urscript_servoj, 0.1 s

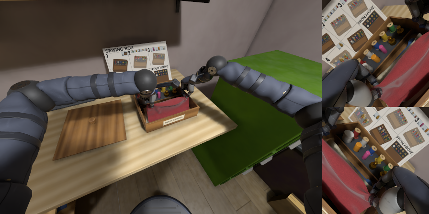R joints 84 42 -79 93 78 -63 15, 610 -134 913, -2 -2 -100, 80 60 -3, 0, tips 16 40 123, 18 55 124, 6 45 63, -10 43 56, -22 42 51. L joints 91 26 -87 109 57 -92 88, 534 46 913, -3 0 -100, -99 -12 3, 0, tips 17 -41 123, 16 -55 124, 7 -45 63, -10 -43 56, -22 -42 51. Torso joints 591. Base. Head 0 45. Camera 131 0 1305, 71 0 -71, 0 -100 0
servoj([1.4741, 0.7273, -1.3722, 1.6174, 1.3566, -1.1061, 0.2552]) # right
rq_move(255) # right
set_thumb([0.016, 0.040, 0.123]) # right
set_index([0.018, 0.055, 0.124]) # right
set_middle([0.006, 0.045, 0.063]) # right
set_ring([-0.010, 0.043, 0.056]) # right
set_little([-0.022, 0.042, 0.051]) # right
servoj([1.5872, 0.4578, -1.5270, 1.8963, 0.9862, -1.6042, 1.5362]) # left
rq_move(255) # left
set_thumb([0.017, -0.041, 0.123]) # left
set_index([0.016, -0.055, 0.124]) # left
set_middle([0.007, -0.045, 0.063]) # left
set_ring([-0.010, -0.043, 0.056]) # left
set_little([-0.022, -0.042, 0.051]) # left
set_torso([0.591])
set_base([0.000, 0.000, 0.0000])
set_head([0.0016, 0.7871])

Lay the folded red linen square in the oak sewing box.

servoj([1.4584, 0.6988, -1.3767, 1.5725, 1.3451, -1.0857, 0.2383]) # right
set_thumb([0.017, 0.055, 0.117]) # right
set_index([0.020, 0.040, 0.117]) # right
set_little([-0.021, 0.041, 0.052]) # right
servoj([1.5673, 0.4643, -1.5383, 1.8703, 0.9612, -1.5731, 1.5178]) # left
set_thumb([0.017, -0.056, 0.117]) # left
set_index([0.019, -0.039, 0.118]) # left
set_base([0.000, 0.000, -0.0003])
set_head([0.0034, 0.7867])
